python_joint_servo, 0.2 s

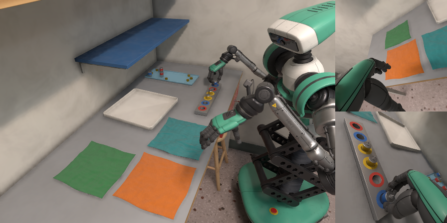R joints -3 32 46 130 65 -95 -22, 385 -410 49, 2 1 -100, 94 33 2, 20, tips 15 28 124, 24 63 125, 6 62 126, -10 43 56, -22 42 51. L joints 39 70 11 121 72 -98 26, 473 365 223, 0 0 -100, -100 0 0, 96, tips 15 12 123, 21 -106 124, 4 -106 125, -12 -107 122, -28 -104 102. Torso joints 152. Base. Camera 601 972 760, 6 -83 -56, -100 -4 -5
right.servo_j([-0.048, 0.559, 0.802, 2.261, 1.135, -1.661, -0.384])
right.gripper.move(0.020)
right.move_thumb(0.015, 0.028, 0.124)
right.move_index(0.024, 0.063, 0.125)
right.move_middle(0.006, 0.062, 0.126)
right.move_ring(-0.010, 0.043, 0.056)
right.move_little(-0.022, 0.042, 0.051)
left.servo_j([0.683, 1.217, 0.187, 2.116, 1.254, -1.716, 0.452])
left.gripper.move(0.096)
left.move_thumb(0.015, 0.012, 0.123)
left.move_index(0.021, -0.106, 0.124)
left.move_middle(0.004, -0.106, 0.125)
left.move_ring(-0.012, -0.107, 0.122)
left.move_little(-0.028, -0.104, 0.102)
torso.move(0.152)
base.move(0.000, 0.000, 0.000)

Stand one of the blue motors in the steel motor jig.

right.servo_j([-0.053, 0.553, 0.798, 2.259, 1.129, -1.653, -0.390])
right.gripper.move(0.005)
right.move_thumb(0.015, 0.048, 0.118)
right.move_index(0.022, 0.053, 0.122)
right.move_middle(0.006, 0.052, 0.121)
right.move_ring(-0.011, 0.043, 0.055)
left.servo_j([0.683, 1.217, 0.186, 2.116, 1.254, -1.716, 0.452])
